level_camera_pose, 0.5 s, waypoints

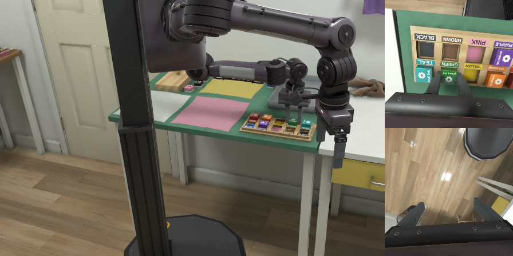R 288 597 920, 0 100 0, -7 0 100, 110. L 325 832 1499, -1 100 0, -92 -1 40, 32. Base. Camera 862, -3 49 87, 100 7 0
R572649480500600500493500600110 L581708625499600500408499540032 B500500500

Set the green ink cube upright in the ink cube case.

L581708625500600500408499540047
